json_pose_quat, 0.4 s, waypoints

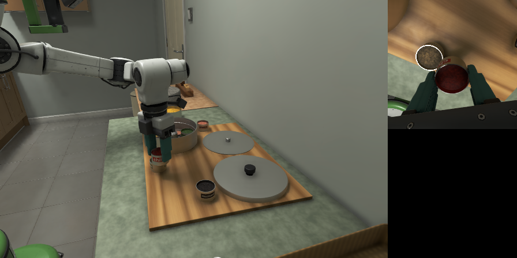R 719 -104 94, 1 0 -100, 62 -78 1, 50. Base. Camera 708 -684 429, 18 89 -41, 98 -20 -2
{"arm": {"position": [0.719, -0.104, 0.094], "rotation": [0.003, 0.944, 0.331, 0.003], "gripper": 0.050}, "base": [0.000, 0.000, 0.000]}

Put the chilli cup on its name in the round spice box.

{"arm": {"position": [0.742, 0.054, 0.120], "rotation": [0.001, 0.832, 0.555, 0.001], "gripper": 0.040}}
